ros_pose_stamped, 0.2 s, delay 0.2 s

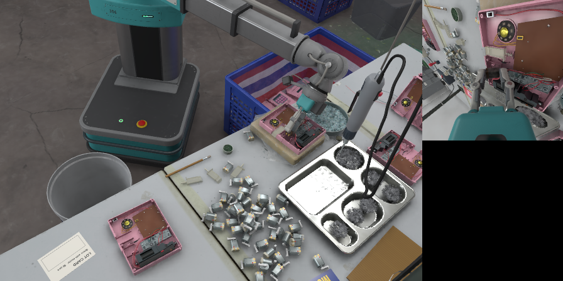R 585 634 790, 46 -37 -81, -62 52 -59, 24. Camera 1331 491 1570, -64 -7 -76, -16 99 5
pose: {position: {x: 0.5851, y: 0.6344, z: 0.7898}, orientation: {x: -0.403, y: 0.861, z: -0.279, w: 0.135}}
gripper: {position: 0.0243}

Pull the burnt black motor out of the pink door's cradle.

pose: {position: {x: 0.5844, y: 0.6352, z: 0.7857}, orientation: {x: -0.403, y: 0.861, z: -0.279, w: 0.135}}
gripper: {position: 0.0147}
